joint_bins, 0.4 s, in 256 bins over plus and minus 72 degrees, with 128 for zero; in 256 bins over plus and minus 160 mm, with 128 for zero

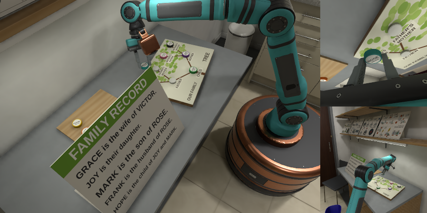R joints 12 24 73 24 97 -122, 844 -73 91, -15 45 -88, -94 -34 -1, 37. Base. Camera 782 695 763, 0 -61 -79, -100 3 -2

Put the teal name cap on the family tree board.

130 127 134 119 133 100 1 128 128 128
